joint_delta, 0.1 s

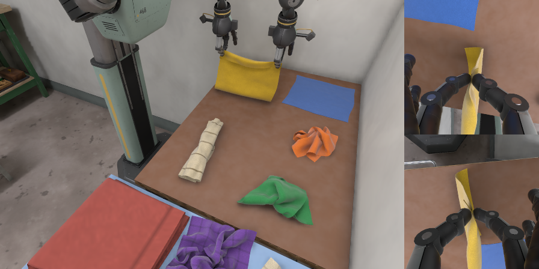R joints 114 0 -102 111 -62 15 114, 370 118 991, 0 14 -99, 0 99 14, 0, tips 0 -9 146, 23 78 145, 0 9 148, -23 78 145. L joints 118 8 -128 81 -70 29 -113, 598 118 991, 0 15 -99, 0 -99 -15, 0, tips 0 9 146, 23 -78 145, 0 -8 149, -23 -78 145. Torso joints 724. Base. Camera 725 -750 1429, -34 63 -70, 89 45 -2

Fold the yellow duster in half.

R486511480522498477498500t500513494i500500500m500481491r500500500 L475491510495519483520501t500487494i500500500m500520490r500500500 B500500500
